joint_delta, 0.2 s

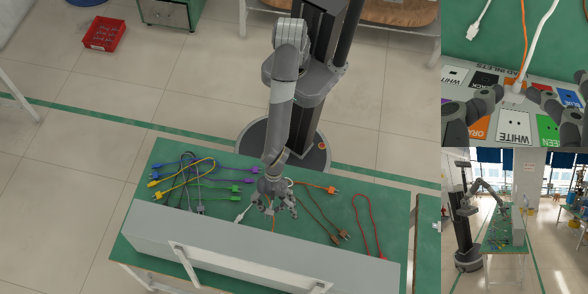R joints -23 32 5 110 -7 22 -103, 587 287 987, 27 19 -94, -59 81 -1, 30, tips 0 -27 175, 30 93 177, 0 26 178, -30 94 177. Torso joints 842. Base. Camera 1091 554 2471, -35 -35 -87, -64 77 -5

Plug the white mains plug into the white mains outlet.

R467502492501491485521485t500517494i500500500m500472489 B500500500
